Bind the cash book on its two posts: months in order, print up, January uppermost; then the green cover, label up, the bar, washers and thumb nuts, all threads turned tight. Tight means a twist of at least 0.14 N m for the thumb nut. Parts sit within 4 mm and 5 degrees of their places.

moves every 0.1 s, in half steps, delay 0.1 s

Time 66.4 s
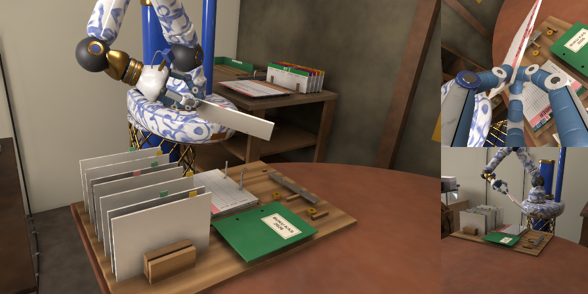C523 R488553450590539521475584452000t500490646i506504645m496505645e450469488

R465572566531540472500
R465582564529538472500
R471590560526538469500
R479594550522540467500
R488594534520538467500
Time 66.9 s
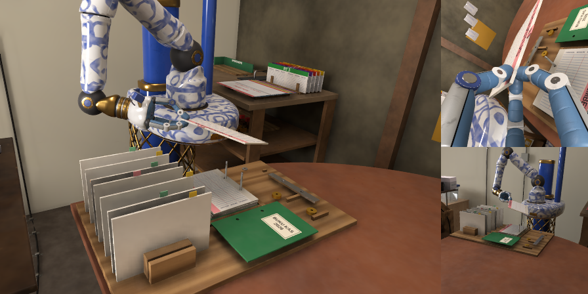C523 R480573466599512493487598483000t500490646i506504645m496505645e428486484

R497594520519536469500e410650503
R503588510515528475500
R504576506508518484500
R504558501
R502540501503502499500
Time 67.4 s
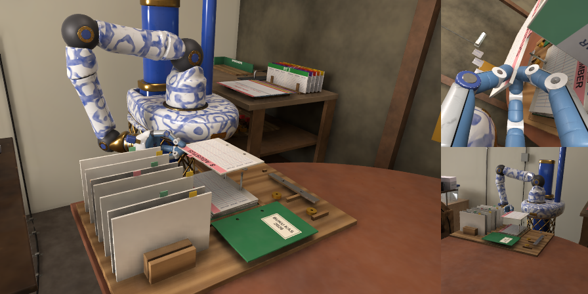C523 R479595470593490465510599498000t500490646i506504645m496505645e408522484

R500520500
R500508500
hold
hold
hold
